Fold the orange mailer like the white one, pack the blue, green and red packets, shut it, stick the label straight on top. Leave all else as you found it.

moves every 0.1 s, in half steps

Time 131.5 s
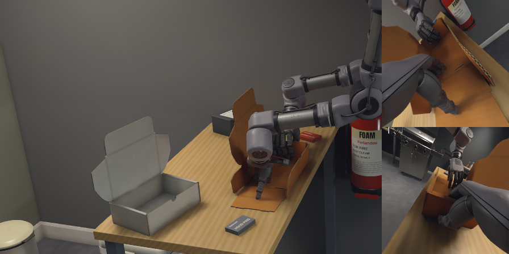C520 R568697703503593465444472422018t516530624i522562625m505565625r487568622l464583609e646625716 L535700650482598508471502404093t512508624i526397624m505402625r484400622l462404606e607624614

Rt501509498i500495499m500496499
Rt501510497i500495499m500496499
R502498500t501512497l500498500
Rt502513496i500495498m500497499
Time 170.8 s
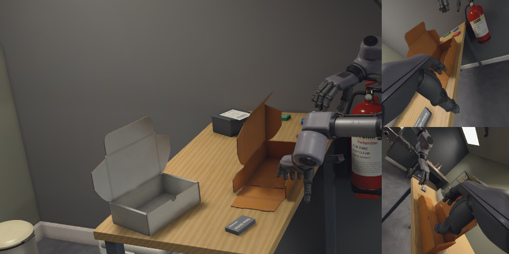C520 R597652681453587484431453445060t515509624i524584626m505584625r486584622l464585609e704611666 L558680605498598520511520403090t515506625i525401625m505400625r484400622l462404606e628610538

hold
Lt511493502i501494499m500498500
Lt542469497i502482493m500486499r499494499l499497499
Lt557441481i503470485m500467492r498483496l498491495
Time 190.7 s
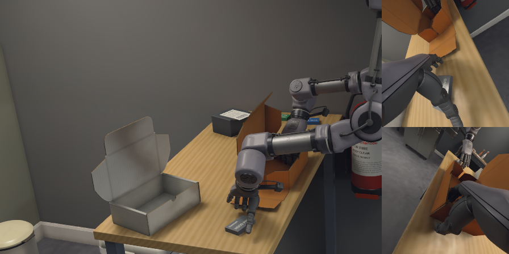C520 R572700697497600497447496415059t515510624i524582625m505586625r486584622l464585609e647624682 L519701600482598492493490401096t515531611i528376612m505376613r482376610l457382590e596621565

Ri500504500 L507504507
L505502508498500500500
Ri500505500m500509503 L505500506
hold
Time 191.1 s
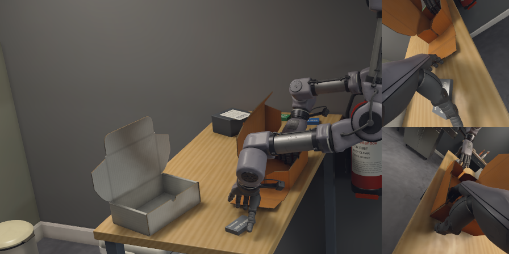C520 R572700697497600497447496415061t515509624i524585625m505585625r486584622l464585609e646624682 L520701602482598491493490401096t515531611i528378613m505376613r482376610l457382590e597622566

Rm500509503
Rm500509503
Ri500498500 Li500498499
hold
L502502500
Ri500498500 L504500502500500500500
Ri500498500 L504488504502500500500i500497499
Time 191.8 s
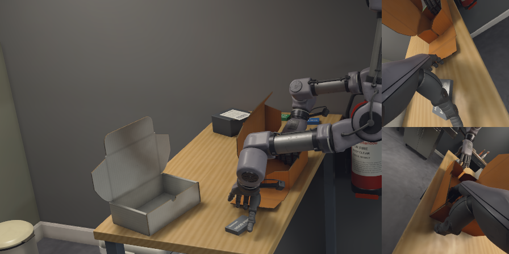C520 R572700697497600497447496415061t515508624i524585625m505584625r486584622l464585609e647624682 L520701602482598492493490401096t515531611i528379614m505376613r482376610l457382590e597622566

Rt500503501 L504476504504502500500
Ri500498500 L505470506508502499500i501495497
Ri500498500 L507472509512502499500
L508474515514504499500
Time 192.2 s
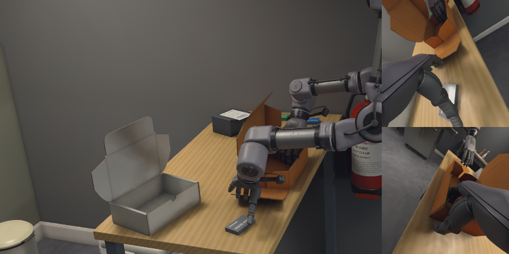C520 R572700697497600498447497415061t515509625i524584625m505584625r486584622l464585609e646624681 L521695605482598499492497400096t515531611i528378614m505376613r482376610l457382590e598621563

Rt500503500 L510478517514504499500i501495497
L507482513510502499500
L504488504i501495496
Rt500503499 L494498483498500500500
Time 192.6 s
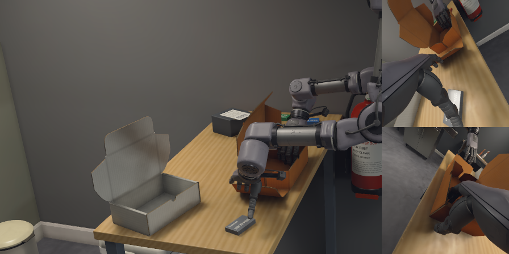C520 R572700697497600498447497415060t515509625i524584625m505585625r486584622l464585609e646624681 L522691607483598505491503400096t515531611i528375611m505376613r482376610l457382590e599621561

Rt500503499 L486506463494500501500i500497498
L484514461494500501500i500498499
Rt500503500 L489520469i500499500
L494516483i500503502
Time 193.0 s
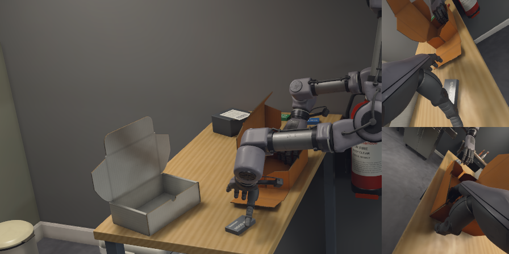C520 R572700697497600497447496415060t515509624i524584625m505585625r486584622l464585609e647624682 L519695600483598502491500400096t515531611i528373610m505376613r482376610l457382590e596619558

Li500504502
Li500503502
hold
L502502496
L502512498494498501500
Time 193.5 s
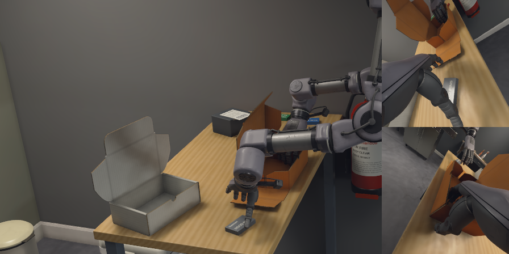C520 R572700697497600497447496415060t515509624i524584625m505585625r486584622l464585609e647624682 L519695600482598502491500400096t515531611i528376612m505376613r482376610l457382590e595619558

L502524498486496499500
Rt500503501 L505530506486498499500
Rm500509503 L507526511
L508504515508502501500
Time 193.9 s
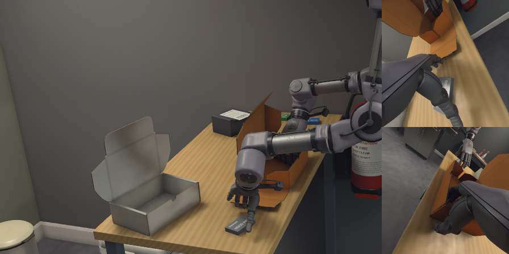C520 R572700697497600497447496415060t515510625i524584625m505585625r486584622l464585609e646624682 L519700601483598494492492401096t515531611i528376612m505376613r482376610l457382590e596621565

Ri500499501 L508482517520504500500
L510476523526504497500
Rm500509503 L515480531526504497500
Rt500503500 L518488536i501494497
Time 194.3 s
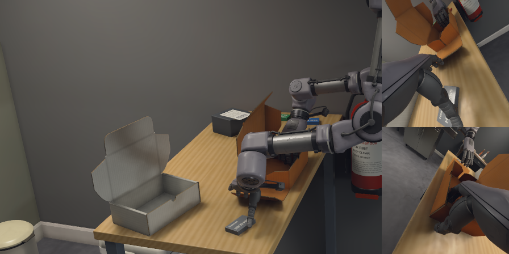C520 R571700697497600497447496415059t515509625i524583626m505584626r486584622l464585609e646624682 L521696607483598511490509401096t515531611i527381615m505376613r482376610l457382590e596620561

L522496536i501493496
Rt500503499 L519508530492500499500
L514518521484498500500i500496497
Ri500501499 L507514511486498501500i500501500
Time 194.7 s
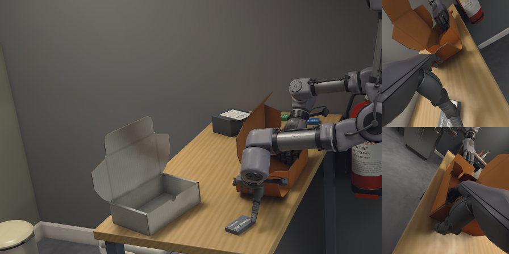C520 R572700697497600497447495415059t515510624i524583626m505584626r486584622l464585609e646624682 L525697614484598508490506401096t515531611i528374611m505376614r482376610l457382590e600622566

Rm500509502 L502504502i500502501
hold
Li500501501
Rt500501501 L504500500t500500502i500501501m500501501r500502501l501502502
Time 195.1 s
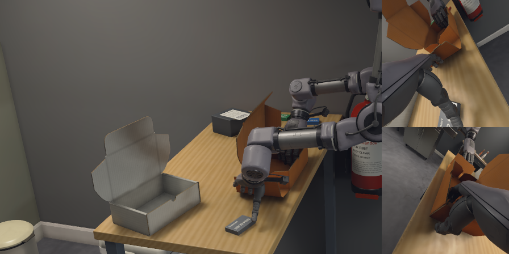C520 R572700697497600497447496415059t515510624i524584625m505585625r486584622l464585609e646624682 L525697614483598506490504401096t515531611i528376612m505376614r482376610l457382590e600623568

L509496505504502500500t500495505i499504504m500505504r501505504l501505505
Rt500500501 L513490513508502499500t500491506i499508506m500508506r501508506l502508507
Ri500501501 L514486517510502499500t500489506i499510507m500510507r501510507l502508507
L514484519512502499500i499511506m500510506r501511507l502509507
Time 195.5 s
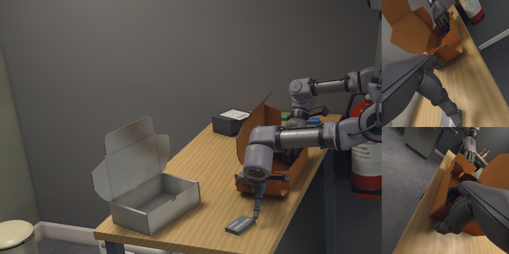C520 R572700697497600498447497415059t515511625i524584625m505585625r486584622l464585609e646624681 L527695617484598511490509401096t515522618i527384618m505385620r483384616l459390598e602623567

L512484517512502499500t500495502i499511506m500511505r501511505l502509506
Rt500499500 L512484517512504499500t500497501i499510505m500510503r501511503l502508505
L512484517512504499500t500496502i499510504m500510502r501511501l502508504
Rt500498500 L514484517514504499500t500495503i499510502m500510501r501507501l502508504
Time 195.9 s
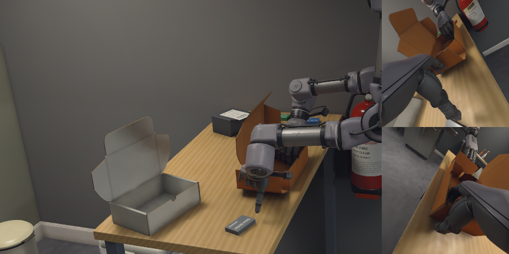C520 R572700697498600497447496415059t515511625i524584626m505585625r486584622l464585609e646624682 L529692622485597520488519403096t515516621i526397625m505399626r484399621l461402605e603622566

L514484519514504499500t500493503m500504500r501506500l500502501
L512484519512504499500t500491502m500503499r500505500l500501500
Ri500502500 L514486519512504499500t500489501i500502499l500502501
Rt500498500 L514486519514504497500t500496501m500502500
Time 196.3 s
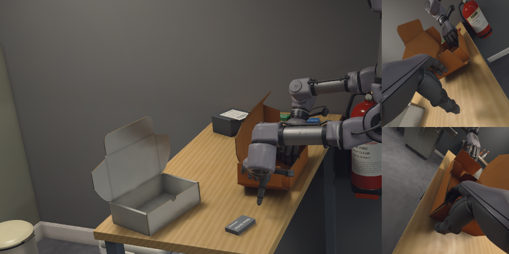C520 R572700697498600497447496415059t515510625i524584626m505585625r486584622l464585609e646624682 L531688627486594530486528405083t515505624i525408626m505407625r485406621l462406607e604622565

L514488519512506495500t500489503i500506500m500504500
Rt500497500m500508503 L512488519510508495500t500478502i499510500m500506500
L512490521510508495500t500477501i499510500m500505500
L512492519510506495500t500486499i500505500
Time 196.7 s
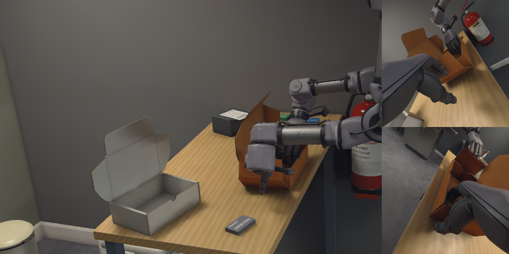C520 R571700697497600497447496415059t515510624i524583625m505584625r486584622l464585609e646624682 L534685632492592539482537409054t515485627i524418626m505414625r485406622l462407608e603622566

Ri500503500 L512492519508506495500t500515497i501489500m500492500
Rt499497500 L512494521508508495500m500489500
Rm500509503 L510496521508508495500i501489499
L508498519508506495500i501492499m500499500
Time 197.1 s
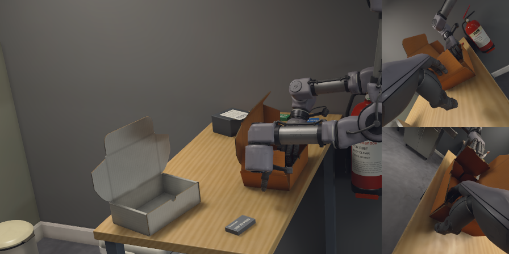C520 R571700697497600497447496415059t515510624i524583625m505584625r486584622l464585609e646624682 L537684636497590544479543412076t515498624i524410626m505404625r485406622l462407608e601623569

Rt499496500 L506498517508506495500
L506498515508506495500i501495499m500502500
Ri500504500 L505500508
hold
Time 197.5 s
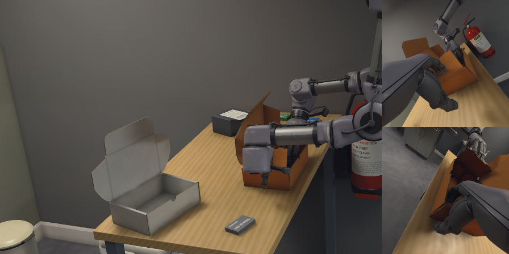C520 R571700697497600497447496415059t515510624i524584625m505584625r486584622l464585609e646624682 L538683640501587549477548415079t515500624i525405625m505406625r485406622l462407608e599623571

hold
Ri500501500 Li500499500
Ri500498500m500510503 L502500500500502498500t500497500i500503500m500502500r500502500l500501501
Rt500496499i500497500 L505500506502504498500t500493500i499507500m500505500r501506500l501504502
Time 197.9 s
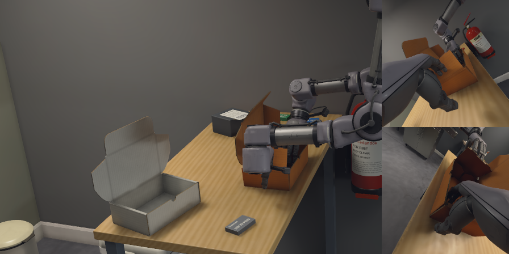C520 R571700697497600497447496415061t515509624i524587625m505584625r486584622l464585609e646624681 L538683640502587549477548415078t515499624i525405625m505407625r485407622l462408608e599623571

L505500514506504495500t500490500i499510500m500508500r501509500l502507502
Rm500511503 L508502515505506493500t500489500i499511500m500510500r501510500l502509501
Rt500498500i500497500 L508504515503506494500t500489500i499511500m500511500r501510500l502509500
R510528497 L508504515503506492500t500489500i499511500m500511500r501510500l502507499
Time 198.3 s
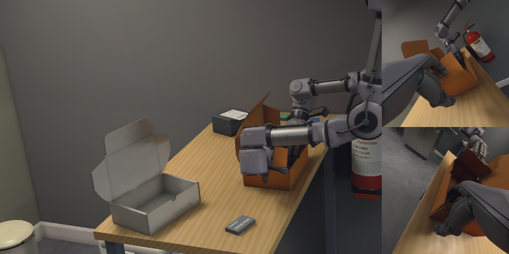C520 R571700697497600497447496415062t515508623i524586625m505583625r486584622l464585609e646624682 L539683644507585552476552418053t515486624i524419625m505418625r486419622l465419610e596623574

Rm500512503 L508504515503506492500t500491500i500505501m500511500l502507499
Rt500499501i500497500 L507504513501506492500t500498500i500504501m500505500r500505500l501503500
Ri500496500 L507506511499504492500t500498500i500503500m500503500r500504500l501504500
Rm500512503 L507506511499504492500i500502500
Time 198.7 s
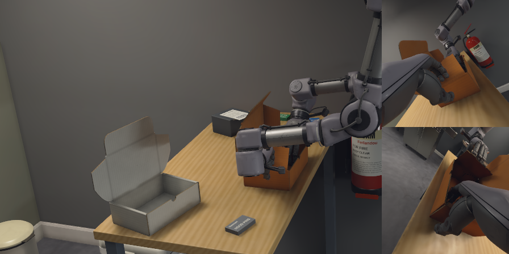C520 R571700697497600497447496415061t515508624i524585625m505584625r486584622l464585609e646624682 L541683647515583553476555420037t515480624i523427625m505427625r487427622l466425609e593622578

Rm500512503 L507508511499504492500t501490498i500505499m500504499
Rt500499500 L507508511497504492500t501483496i499508498m500506498
Rm500513503 L509510509497504492500t501484497i499507499
Rt500500501i500496500 L509512507495502492500t499508502i500497502m500497501
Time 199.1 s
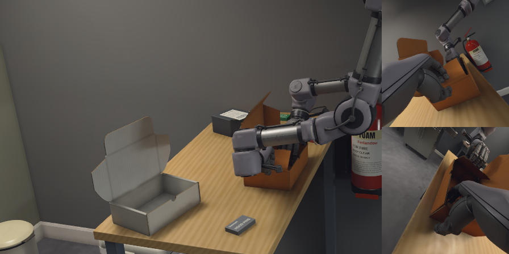C520 R571700697497600497447496415061t515508624i524585625m505584625r486584622l464585609e646624681 L542684650522582552477556421016t516464621i522433624m505433624r487428622l467427609e590622582

L509512507493500493500i500494502
L511512507493500493500i501493502m500495502
L511514507493500495500i500495501m500494503
R510528497i500497501m500514503 L508518503492500497500t500501500i500499500m500493504
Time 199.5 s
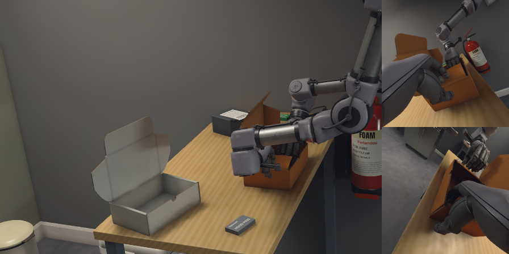C520 R571700697498600498447497415060t515509625i524584625m505584625r486584622l464585609e646624681 L542684651526583549479555419033t515478624i523427626m505433623r487428622l467427609e589621584

R510526497t500500499 L506522501490502499500i500502499m500492504
L504522498492502501500m500495503
L501520494494500501500m500499501
L501522492494500501500
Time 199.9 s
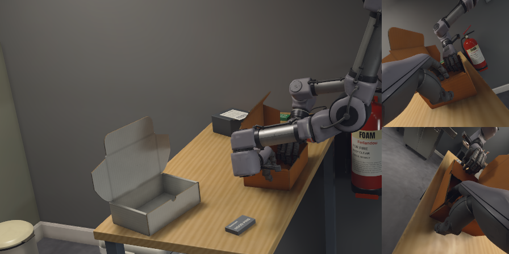C520 R572700697497600497447496415060t515509624i524585626m505585625r486584622l464585609e646624682 L543688651526585546479551417036t515477624i523428625m505424627r487425622l467427609e588621586

L501522494m500502499r500504500
Lm500503499
R508528495i500495499 Lm500503499r501506500
Lm500504499r501507500l500502500
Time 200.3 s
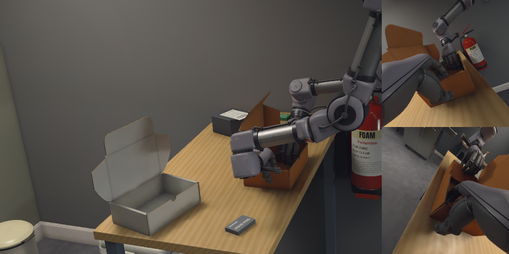C520 R571700697497600496447495415060t515509624i524585626m505585625r486584622l464585609e646624682 L542689651525585546478551417036t515478624i523428625m505425626r487425622l466426609e587621587

Li500501500
Rt499500501 L503512492m500505499r501508499
R507528493i500499500 L503518494493498495500i500501500m500505499l501503500
Ri500500501 L504526498493500489500m500505499r501508499
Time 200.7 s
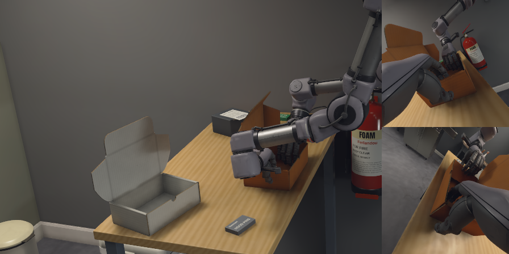C520 R572700697497600497447496415058t515510624i524581625m505586625r486584622l464585609e646624682 L543690652526585545478551417035t515478624i523429625m505427626r487426622l466426609e587621588

Ri500501500 L506530501492500485500m500504499r501508499
R507528493t499498500i500501500 L506528503490498485500r501508499l501505500
Ri500502500m500511502 L510528503491498491500m500501500
R507526493 L512530501491500495500m500498500l501505500
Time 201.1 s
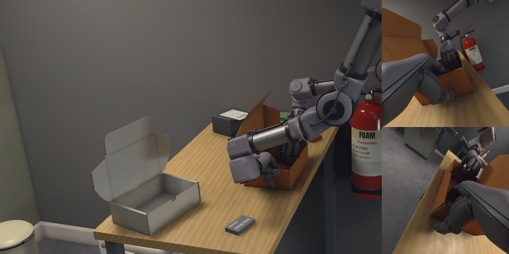C520 R572700697497600497447496415058t515511625i524581625m505586625r486584622l464585609e646624682 L544695654533585542482549415033t515478624i523429625m505431625r487432622l466427609e581618593

Rt499497500i500503501m500510503 L510524497r500503499l501505500
Lr500501499
Ri500504501 Lr500500499
Ri500505500 Lt500497500r500499499
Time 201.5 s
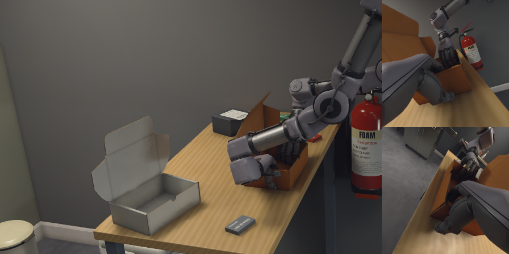C520 R572700697497600497447496415058t515510625i524581626m505586626r486584622l464585609e647624682 L545697655533585540481548414036t515480624i523429625m505429625r487432621l467428609e580618594

Rt499497500i501506500m500510502 L505510493498498498500t500498500r500501500l501503500
Rt499496500m500509502 L505508491495498507500t500499500i500504500m500504500r500499501l500501500
Ri500504500 L505506489492500517500r500498501
L505506489488502521500i500504500m500504500l500501500
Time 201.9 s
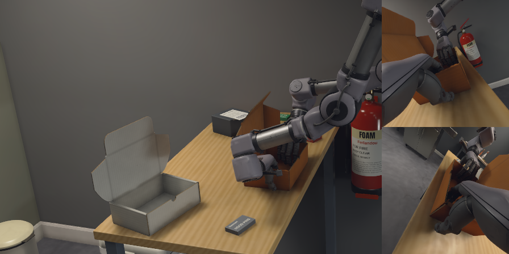C520 R572700697497600497447496415060t515510625i524585626m505586625r486584622l464585609e646624682 L545697654527589538477544413032t515479624i522432625m505432625r487430622l466427609e585620593

L501506492486500522500i500504500m500504500l500501500
L501506492488500519500i500504500m500499500
Rt499496500m500508503 L501506492490500515500i500505500m500499500
R507528493t500495500 L499506492491500509500t500496499i500502499m500502499
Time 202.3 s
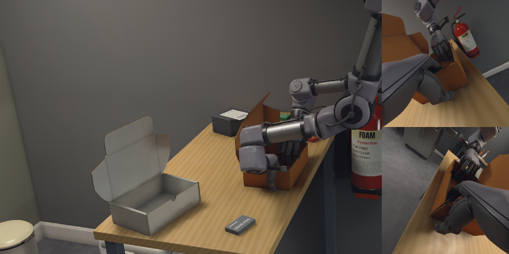C520 R572700697497600497447496415060t515510625i524585626m505586625r486584622l464585609e646624682 L545698654514594530471533410030t515478624i522434626m505431625r487429622l466427609e594622594

Ri500502500 L499506490492500505500t501484496i499508497m500506498r500502499l500501500
Lt502473492i499515495m500510497r500504499l500502500
Ri500501499m500508502 L499506488t503473490i499517494m500511497
Rm500507502 L497506488i499518494m500511497r500504499l500502500
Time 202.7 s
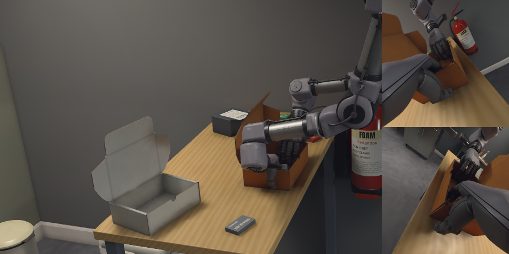C520 R572700697497600497447496415061t515510624i524586625m505585625r486584622l464585609e646624682 L545698654512595527470530409021t515469623i522434625m505432625r487429621l467427609e595622594

Ri500499500 L497506488t503476491m500512496
Rm500507503 Li498519494l500503500
hold
Ri500498500
hold
L497504488
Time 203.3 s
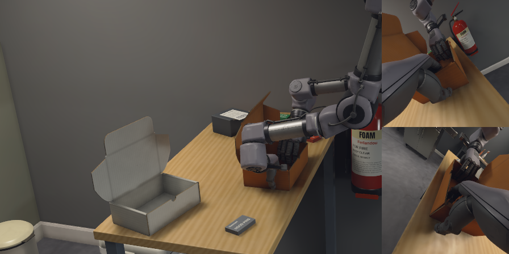C520 R571700697497600497447496415061t515509624i524585625m505585625r486584622l464585609e646624681 L545698654513595528470530409021t515469623i522434625m505432625r487429621l467428609e595622594

Ri500498500
Ri500497500
hold
Ri500497501
hold
Rt499496499 L497502488
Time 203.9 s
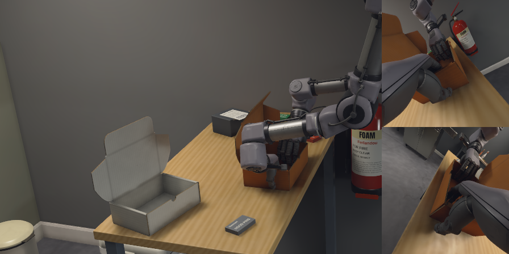C520 R571700697497600497447496415061t515509624i524585626m505585625r486584622l464585609e646624681 L545698654513595527470530409021t515469623i522434625m505432625r487429621l467428609e595622594

Rm500507503 L497502486
L496500484
Rt500498500
Rt500499501i500497500
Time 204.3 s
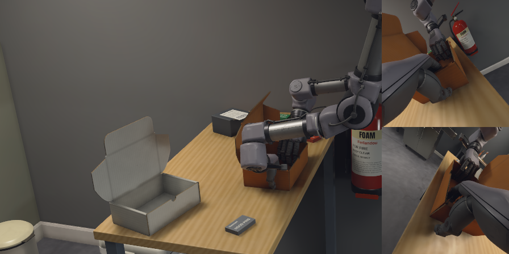C520 R571700697497600496447495415063t515507624i524585626m505585625r486584622l464585609e646624682 L545698653513595527470530409020t515468623i522434625m505432625r487429621l467428609e595622594

Rt500500501
hold
Rt500501500
Rm500505503
Rt500502500
Ri500497499m500504503
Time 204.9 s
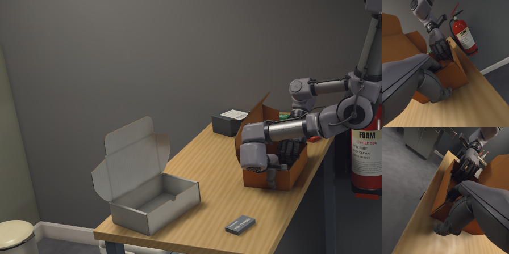C520 R571700697497600497447496415063t515507624i524585626m505586625r486584622l464585609e646624682 L545698653513595527470530409020t515469623i522435625m505432625r487430621l467428609e595622594

hold
Rt500503501m500503503 L497498488
Rt500503500i500501500 L495496486
Rt500503500i500502501m500502503
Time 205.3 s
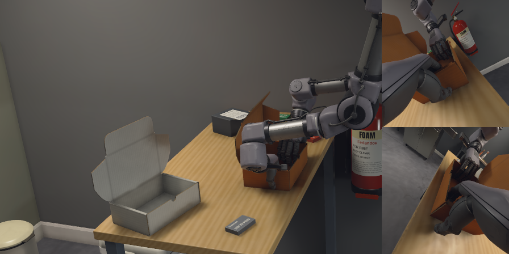C520 R572700697497600497447496415062t515508624i524582625m505587625r486584622l464585609e646624682 L545698653513595527470530409017t515467623i522436625m505434625r487431621l467428609e595622593

Rm500501503 Lt504477491l499502500
Ri500501500 Lt504476491i498520493m500513496r500503500l499503500
Rt500504500m500500502 Lr500503500l499503500
Ri500502500 Lr500503500l499503500
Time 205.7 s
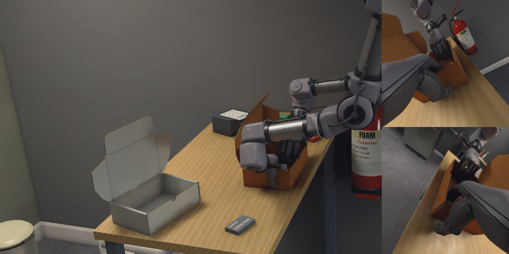C520 R571700697497600497447496415062t515508624i524583625m505587625r486584622l464585609e646624682 L544698652512596527470529409012t515465623i522439625m505437625r487433621l467430609e595622593

L497498490t504477490i499517494r500503500l499503500
Rm500499502 Lr500503500l499503500
Rt500505500i500502500 Lr500503499l499503500
Rm500498502 Lr500504499l498503500
